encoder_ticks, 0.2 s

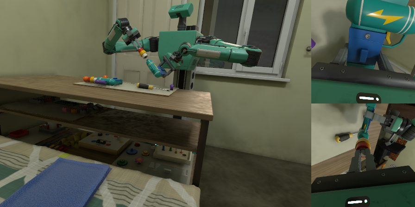R joints 76 43 -61 110 106 -71 -144, 543 -61 1013, 0 70 -71, -47 63 62, 12. L joints 69 53 -77 124 96 -52 64, 463 71 874, 0 -71 -71, 1 -71 71, 64. Torso joints 532. Camera 1447 623 921, -84 -49 -23, -52 85 8
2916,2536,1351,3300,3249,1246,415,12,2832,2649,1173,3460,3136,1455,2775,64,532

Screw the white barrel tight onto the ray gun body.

2912,2533,1348,3303,3243,1250,418,0,2832,2649,1173,3461,3135,1456,2775,54,532
